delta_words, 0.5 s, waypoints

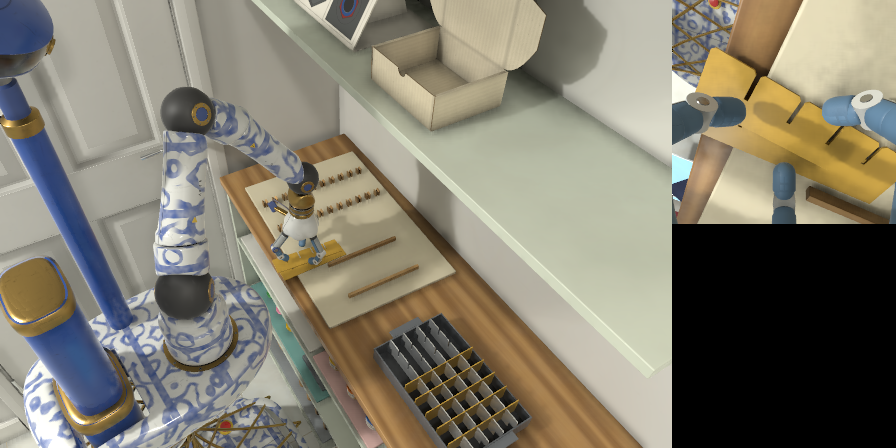R -109 1098 957, -8 100 -5, 91 9 40, 58, tips 0 -37 138, 32 19 139, -32 19 138. Base. Camera 1126, -1 72 70, 100 1 0

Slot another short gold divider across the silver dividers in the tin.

R down 13 tipaway 0 open 1t500500500i500500500m500500500 B500500500
